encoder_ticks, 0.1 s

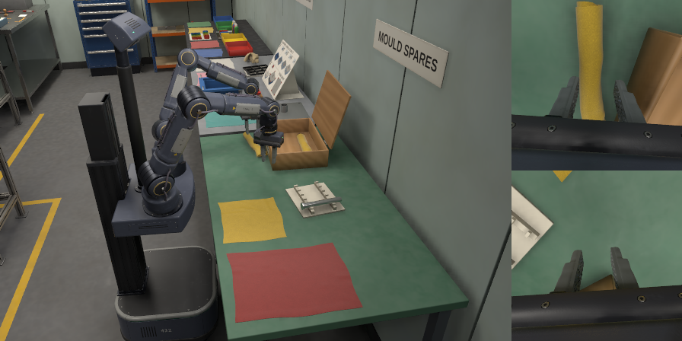R joints -26 33 -5 81 -16 74 -36, 498 -89 121, 0 0 -100, -88 47 0, 33. L joints 19 23 16 94 -29 66 -73, 467 303 67, 0 -1 -100, 99 14 0, 42. Torso joints 407. Base. Camera 314 -1564 948, 8 86 -51, 99 -10 -2
1757,2423,1987,2971,1862,2885,1642,33,2259,2305,2234,3113,1723,2802,1212,42,407,0,0,2048

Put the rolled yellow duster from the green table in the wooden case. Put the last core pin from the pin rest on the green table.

1801,2413,1958,2954,1865,2894,1654,33,2248,2307,2233,3118,1723,2800,1236,46,407,0,0,2048
